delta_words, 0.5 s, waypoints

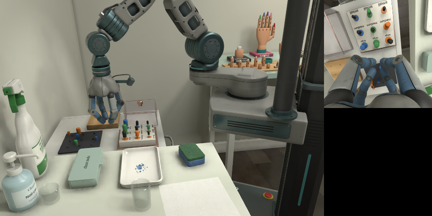R -209 388 830, 1 100 0, -79 0 -61, 21, tips 0 -20 157, 20 0 157, 0 20 158, -20 0 157. Base. Camera 485, -2 40 92, 100 4 0

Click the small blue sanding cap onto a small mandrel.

R left 51 down 21 near 3 cw 10 close 1t500500500i499500500m500500500r500500500 B500500500
